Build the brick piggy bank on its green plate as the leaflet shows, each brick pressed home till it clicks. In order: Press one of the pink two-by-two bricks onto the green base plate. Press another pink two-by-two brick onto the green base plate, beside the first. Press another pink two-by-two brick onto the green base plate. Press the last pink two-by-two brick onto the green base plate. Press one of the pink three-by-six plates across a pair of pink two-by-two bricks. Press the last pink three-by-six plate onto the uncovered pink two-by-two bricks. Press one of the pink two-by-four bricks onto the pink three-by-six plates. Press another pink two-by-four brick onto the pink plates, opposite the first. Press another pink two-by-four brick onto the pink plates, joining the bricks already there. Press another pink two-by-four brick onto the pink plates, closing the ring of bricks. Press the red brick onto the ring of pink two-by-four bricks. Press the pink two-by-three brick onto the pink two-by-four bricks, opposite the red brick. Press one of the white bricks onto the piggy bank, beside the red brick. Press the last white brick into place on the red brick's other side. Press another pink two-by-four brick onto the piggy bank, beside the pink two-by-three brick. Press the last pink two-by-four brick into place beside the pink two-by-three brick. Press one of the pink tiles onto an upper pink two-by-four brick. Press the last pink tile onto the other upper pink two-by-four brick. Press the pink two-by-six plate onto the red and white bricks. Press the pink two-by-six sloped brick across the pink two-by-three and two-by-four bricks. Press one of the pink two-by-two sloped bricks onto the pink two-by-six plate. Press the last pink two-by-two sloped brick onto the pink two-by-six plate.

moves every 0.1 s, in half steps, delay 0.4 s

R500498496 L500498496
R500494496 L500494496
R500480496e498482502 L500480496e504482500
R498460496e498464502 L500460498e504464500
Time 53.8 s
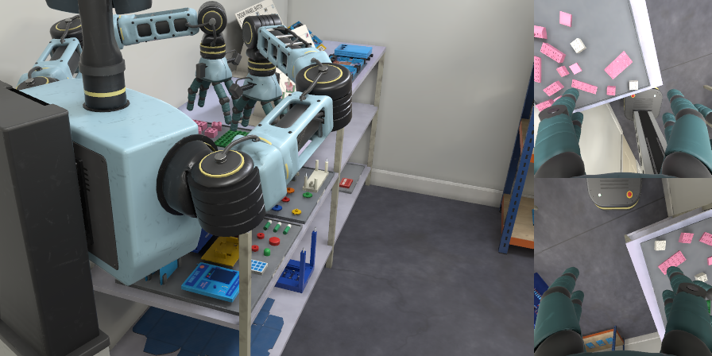C527 R499621549500600500425500566112t519434631i519566631m481566631r481434631e525577477 L470622581500600500575500434112t519566631i519434631m481434631r481566631e396578566

R498444496e498448502 L500444498e504448500
R498440496e498446502 L498440496e504444500
R500446496e498446502 L498444496e502444500
R500460498e498458502 L500458496e502456500
R500478498
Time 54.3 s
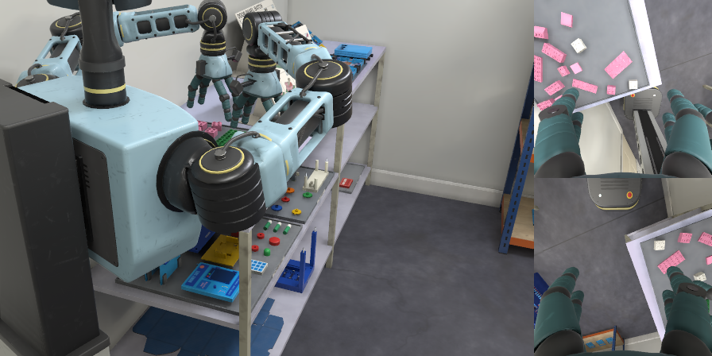C527 R499617549500600500425500566112t519434631i519566631m481566631r481434631e525572477 L470618581500600500575500434112t519566631i519434631m481434631r481566631e396573566

hold
hold
hold
hold
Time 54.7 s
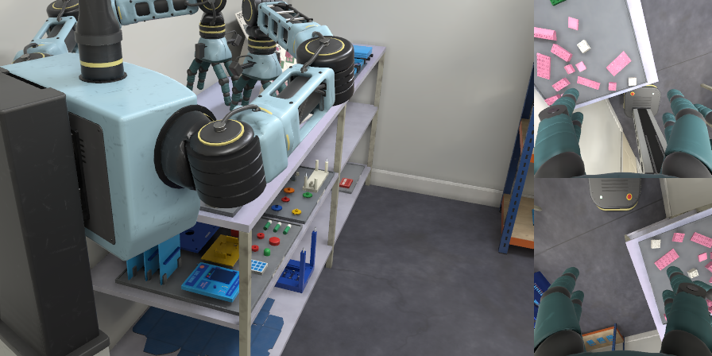C527 R499609549500600500425500566112t519434631i519566631m481566631r481434631e525565477 L470609581500600500575500434112t519566631i519434631m481434631r481566631e396566566

hold
B500499502
B500497505
B500494510
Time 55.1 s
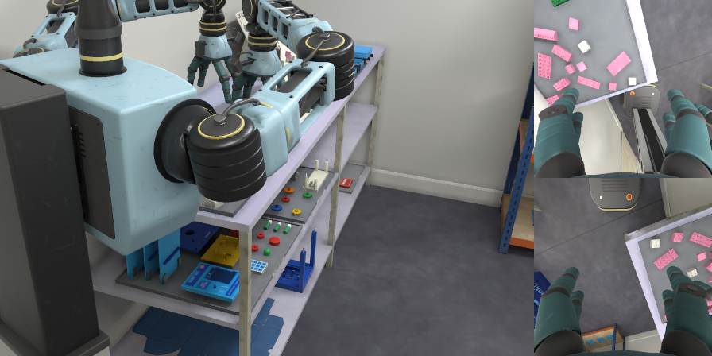C527 R499608549500600500425500566112t519434631i519566631m481566631r481434631e524564477 L470609581500600500575500434112t519566631i519434631m481434631r481566631e396565566

B501490515
B501487521
B501484525
B501482530
B502479535
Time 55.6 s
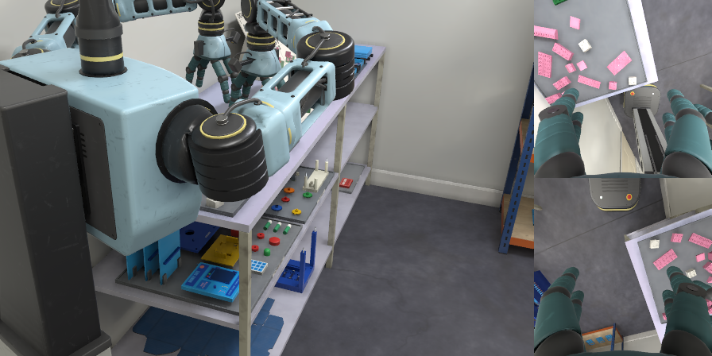C527 R498608549500600500424500565112t519434631i519566631m481566631r481434631e525564478 L469609581500600500576500435112t519566631i519434631m481434631r481566631e395565565

L498498498 B503476540
B503473544
B503470548
B503467553
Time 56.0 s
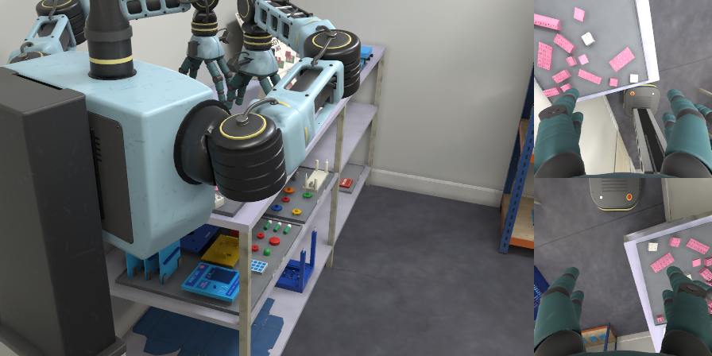C527 R496608550500600500419500559112t519434631i519566631m481566631r481434631e528564480 L465609579500600500581500441112t519566631i519434631m481434631r481566631e392565558

B503465557
B504463561
B505461564
B505458568
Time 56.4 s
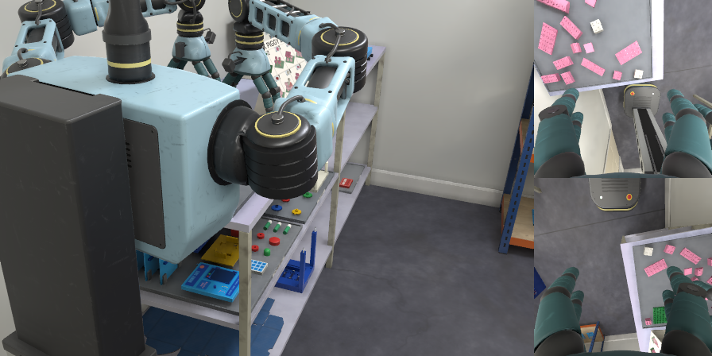C527 R492608551500600500413500549112t519434631i519566631m481566631r481434631e532564486 L457609577500600500587500452112t519566631i519434631m481434631r481566631e388565546

B505456571
B505454574
R503498495 B506453577
B506452580
